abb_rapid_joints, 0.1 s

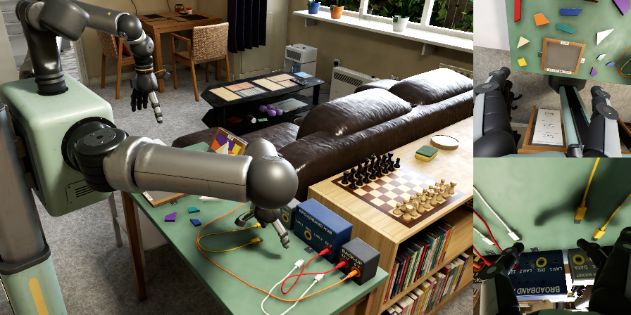R joints 98 61 -115 121 -64 -22 61, 502 -308 73, 31 -3 -95, 9 100 0, 88, tips 0 -57 145, 23 103 129, 0 49 146, -23 103 129. L joints 148 47 -129 128 -74 33 -108, 414 254 300, 0 0 -100, 0 -100 0, 126, tips 0 76 145, 23 -74 147, 0 -74 147, -23 -74 147. Torso joints 687. Base. Camera -177 -974 857, 55 68 -49, 78 -63 0
T_ROB_R: MoveAbsJ [98.4,61.5,-114.7,120.5,-64.1,-21.6,60.5], vmax, fine, tool0;
T_ROB_R: g_MoveTo 88.2;
T_ROB_R: Set_thumb [0.0,-57.2,145.4];
T_ROB_R: Set_index [23.0,102.6,129.2];
T_ROB_R: Set_middle [0.0,48.8,146.5];
T_ROB_R: Set_ring [-23.0,102.5,129.3];
T_ROB_L: MoveAbsJ [148.4,47.4,-129.5,127.7,-73.7,33.2,-108.2], vmax, fine, tool0;
T_ROB_L: g_MoveTo 126.1;
T_ROB_L: Set_thumb [0.0,75.7,144.9];
T_ROB_L: Set_index [23.0,-74.0,146.6];
T_ROB_L: Set_middle [0.0,-74.0,146.6];
T_ROB_L: Set_ring [-23.0,-74.0,146.6];
Set_torso [687.2];
Set_base [0.0,0.0,0.0];

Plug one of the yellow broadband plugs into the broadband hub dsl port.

T_ROB_R: MoveAbsJ [96.3,57.5,-116.3,128.0,-62.7,-33.8,71.2], vmax, fine, tool0;
T_ROB_R: g_MoveTo 70.9;
T_ROB_R: Set_thumb [0.0,-49.2,144.4];
T_ROB_R: Set_index [23.0,102.7,129.4];
T_ROB_R: Set_middle [0.0,36.7,146.5];
T_ROB_R: Set_ring [-23.0,102.9,129.1];
T_ROB_L: MoveAbsJ [148.1,47.4,-129.6,127.9,-73.5,32.8,-108.1], vmax, fine, tool0;
Set_torso [690.0];
Set_base [-0.1,0.0,0.0];
